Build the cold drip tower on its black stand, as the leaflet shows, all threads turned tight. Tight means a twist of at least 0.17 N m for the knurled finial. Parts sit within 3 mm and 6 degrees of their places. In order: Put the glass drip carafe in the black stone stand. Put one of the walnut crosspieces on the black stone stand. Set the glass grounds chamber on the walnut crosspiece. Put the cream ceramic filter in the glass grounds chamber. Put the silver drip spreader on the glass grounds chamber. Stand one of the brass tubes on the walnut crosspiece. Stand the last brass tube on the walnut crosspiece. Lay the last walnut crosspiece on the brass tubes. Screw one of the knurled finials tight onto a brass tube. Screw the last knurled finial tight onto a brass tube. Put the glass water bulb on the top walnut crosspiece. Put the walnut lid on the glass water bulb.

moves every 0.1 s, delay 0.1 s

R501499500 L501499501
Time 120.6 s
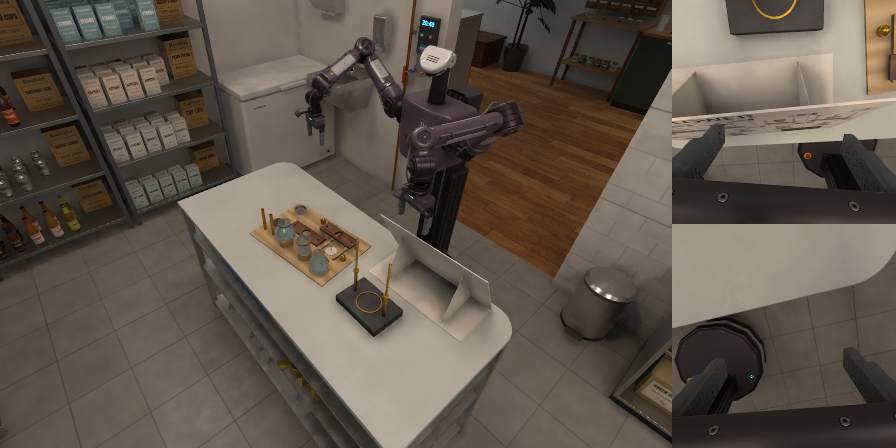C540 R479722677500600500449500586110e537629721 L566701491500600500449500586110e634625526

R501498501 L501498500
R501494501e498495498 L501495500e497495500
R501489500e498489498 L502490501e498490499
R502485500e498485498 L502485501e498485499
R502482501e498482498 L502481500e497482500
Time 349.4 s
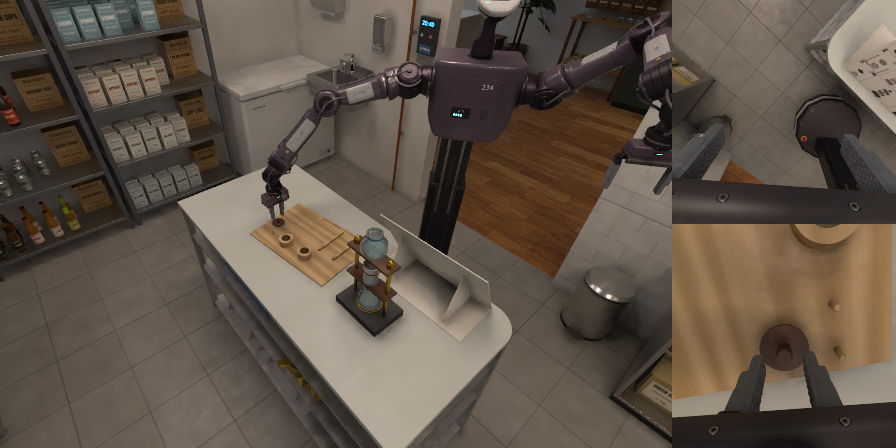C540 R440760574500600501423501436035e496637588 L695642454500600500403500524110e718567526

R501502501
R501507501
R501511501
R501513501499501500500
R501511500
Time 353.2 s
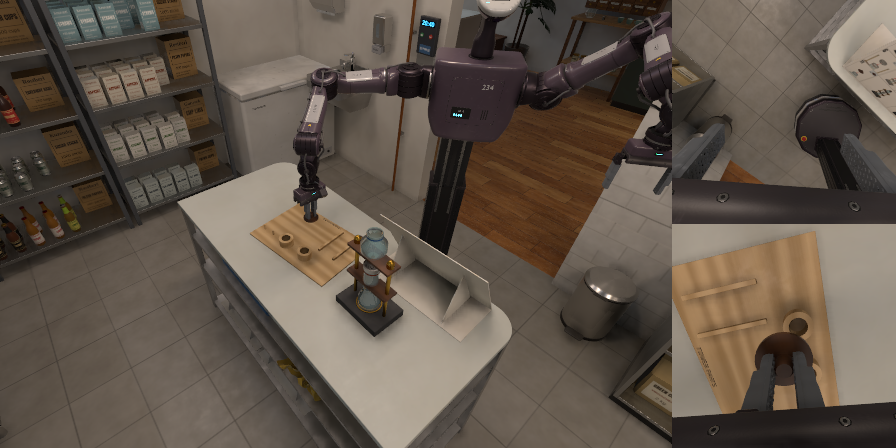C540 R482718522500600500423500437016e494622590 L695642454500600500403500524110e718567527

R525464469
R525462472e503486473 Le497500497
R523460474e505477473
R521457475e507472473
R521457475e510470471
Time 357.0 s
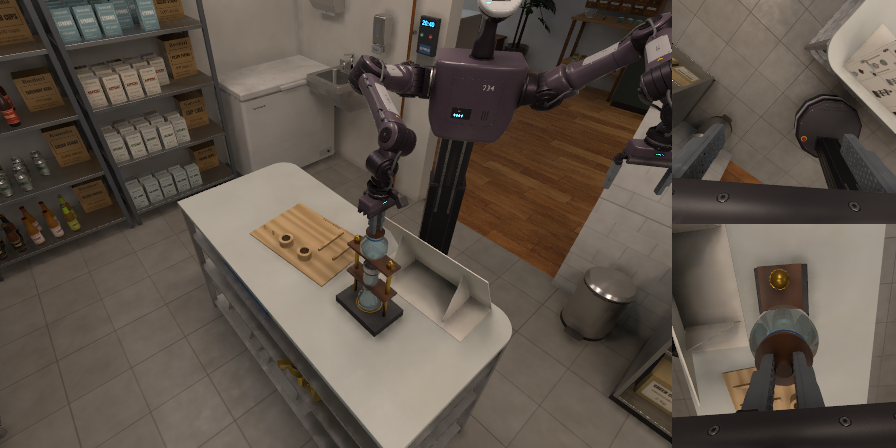C540 R531682460500600500423500436016e526595534 L695642454500600500403500524110e718567527

hold
hold
R500499502500500500514
hold
hold
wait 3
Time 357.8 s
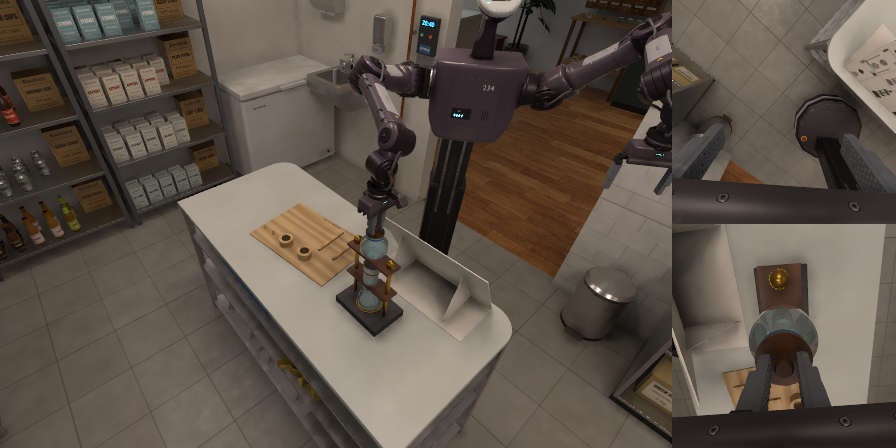C540 R531682460500600500423500436030e526595534 L695642454500600500403500524110e718567527

hold
R500500502
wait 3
R500493502
R500486503
R500477503
R502471506500500500530e507485502
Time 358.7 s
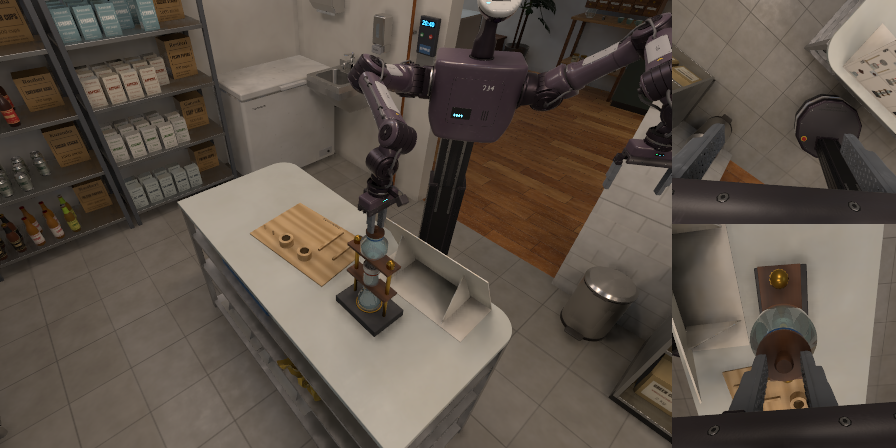C540 R531680460499600500423500436030e526593534 L695642454500600500403500524110e718567527

R508470513
R514474522e497481514
R521481532e492481520
R526488538e488486522
R526492538e490487521
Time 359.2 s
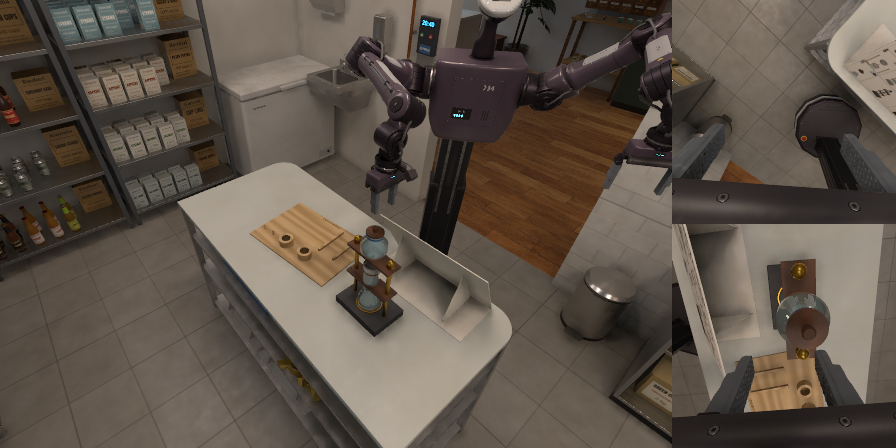C540 R536666467499600500423499436057e524583543 L695642454500600500403500524110e719567527

R523493535e494488518
R516495525e496493511
R510497515
R505499507
hold
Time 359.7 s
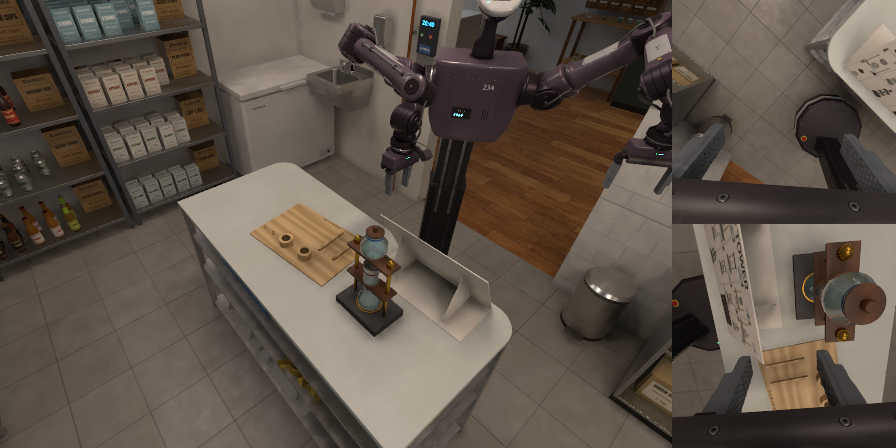C540 R548662485499600500423499436060e519578552 L695642454500600500403500524110e718567527

hold
hold
hold
hold
hold
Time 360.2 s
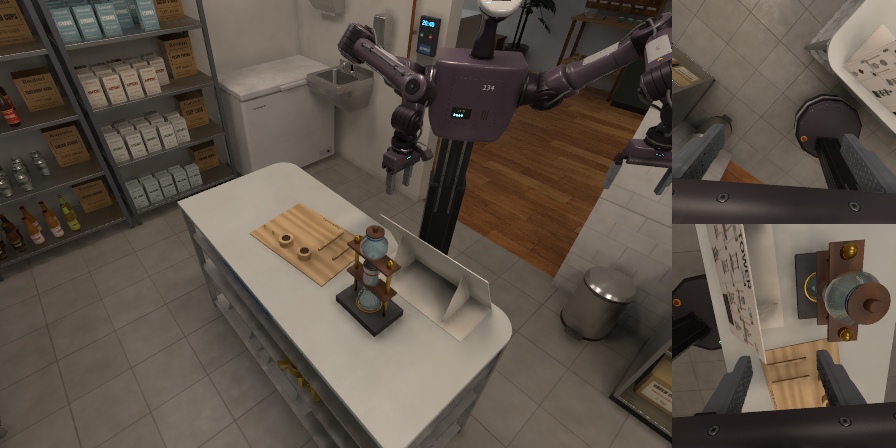C540 R549662485499600500423500436060e519578552 L695642454500600500403500524110e718567527

hold
hold
hold
hold
hold
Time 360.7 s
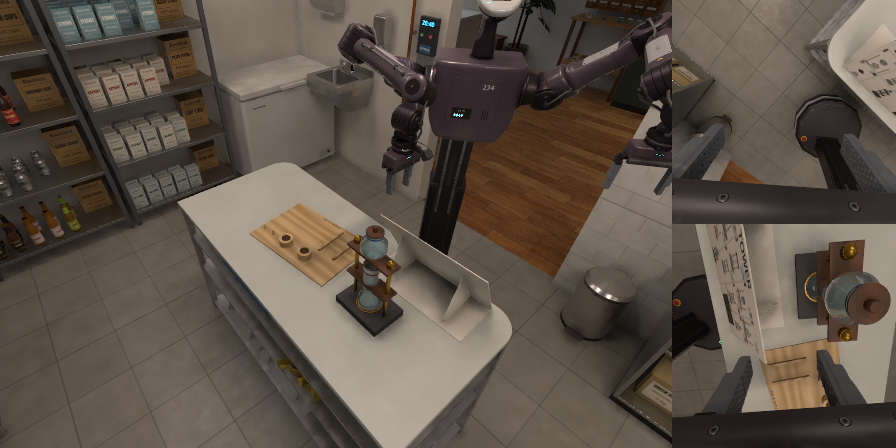C540 R549662485499600500423500436060e519578552 L695642454500600500403500524110e718567527

hold
hold
hold
hold
hold
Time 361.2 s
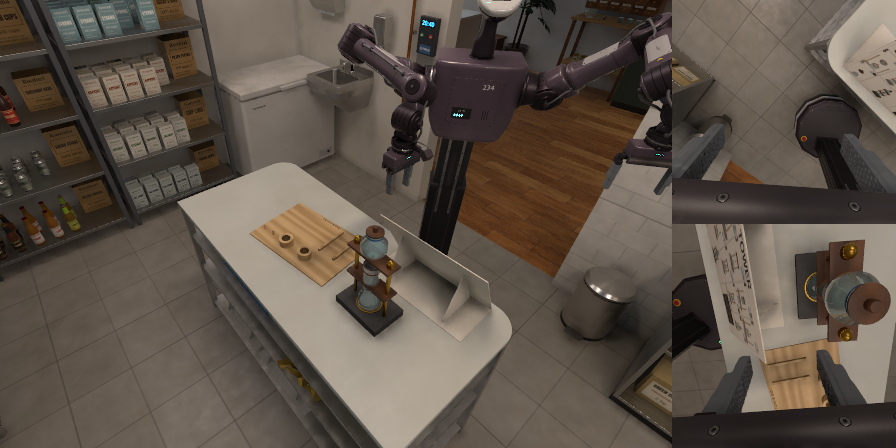C540 R549662485499600500423500436060e519578552 L695642454500600500403500524110e718567527

done
